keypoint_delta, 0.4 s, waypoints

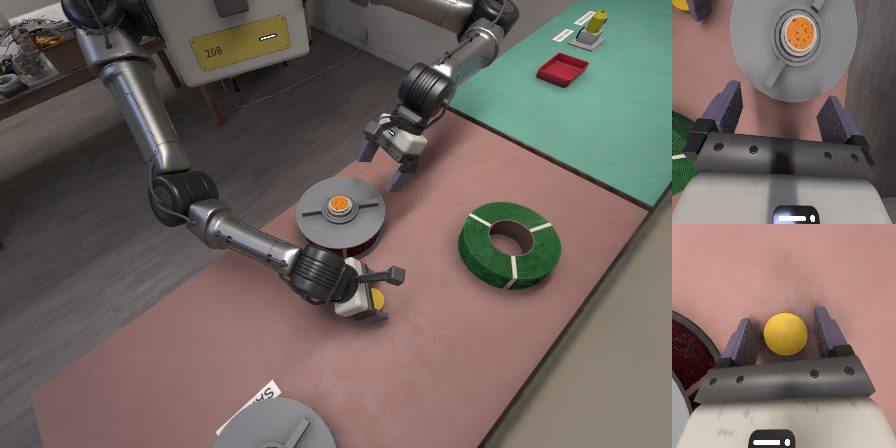R 27 610 236, 54 84 6, 11 0 -99, 69. L 53 491 467, -46 84 -28, -52 0 86, 94. Base. Camera 632, -6 82 57, 100 8 0

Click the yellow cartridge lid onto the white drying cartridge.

R500500500502501470496501527 L564497537505506480534507501 B500500500
